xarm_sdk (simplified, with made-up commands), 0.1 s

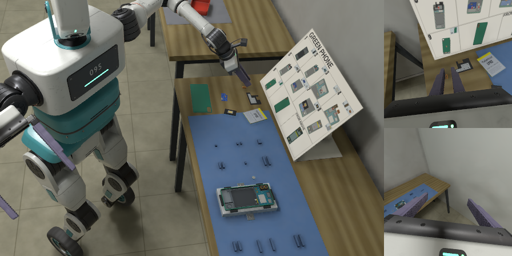R 387 -386 425, 87 -4 -48, -15 -97 -19, 128. L 406 586 45, 50 35 -79, 58 -81 0, 20. Base. Camera 814 -580 1102, -32 57 -75, 82 57 9
right.set_servo_cartesian([386.6, -386.3, 424.6, -158.6, -58.6, -27.1])
right.set_gripper_position(850)
left.set_servo_cartesian([406.4, 586.1, 44.8, 179.7, -37.9, 35.6])
left.set_gripper_position(133)
base.move(0.0, 0.0, 0.0)

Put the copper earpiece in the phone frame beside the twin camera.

right.set_servo_cartesian([386.7, -386.3, 424.4, -158.6, -58.6, -27.1])
left.set_servo_cartesian([400.7, 593.3, 35.9, 180.3, -37.7, 36.8])
base.move(-0.1, 0.0, 0.0)
